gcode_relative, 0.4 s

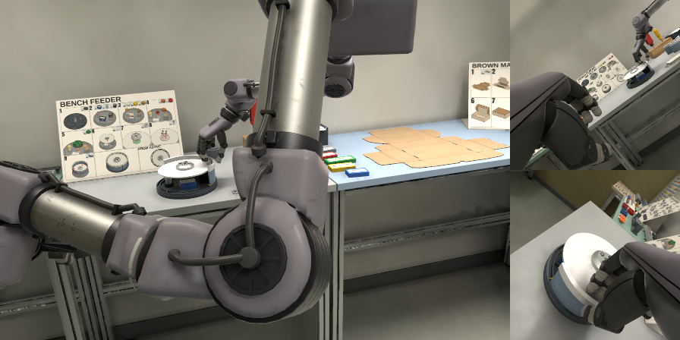R 460 -482 83, 4 2 -100, 86 50 5, 18, tips 15 30 124, 22 63 125, 5 63 126, -12 41 60, -27 39 55. L 430 220 176, 25 -50 -83, -36 74 -56, 40, tips 15 -20 124, 23 -75 125, 5 -74 125, -11 -40 66, -27 -37 59. Base. Camera -47 716 503, 28 -90 -34, -96 -27 -6

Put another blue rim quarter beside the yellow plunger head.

T1 G91 G1 X-0.4 Y-1.0 Z11.0 A0.0 B0.0 C0.0 S18.7
T1 M100 (ring) 0.3 -1.4 5.7
T1 M100 (little) 0.5 -1.7 4.1
T2 G91 G1 X0.0 Y0.0 Z0.0 A0.0 B0.0 C0.0 S39.5
